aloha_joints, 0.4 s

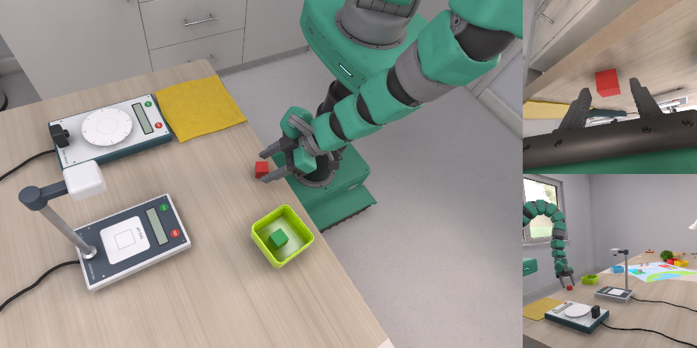R joints -51 16 -8 36 66 -11 26, 414 180 33, 59 -28 -75, 43 90 0, 57. Torso joints 329. Camera 691 509 685, -33 -41 -85, -87 48 11
[-0.892, 0.285, -0.136, 0.629, 1.152, -0.200, 0.456, 0.52, 0.329]

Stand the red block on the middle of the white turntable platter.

[-0.853, 0.299, -0.123, 0.624, 1.094, -0.215, 0.472, 0.52, 0.329]
